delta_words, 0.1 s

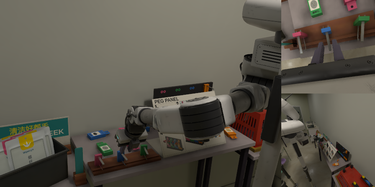R -34 610 1024, -21 87 44, 90 0 44, 23. Base. Camera 702, 1 34 94, 100 -4 0

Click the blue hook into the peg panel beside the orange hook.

R left 1 down 3 near 1 tipaway 0 B500500500
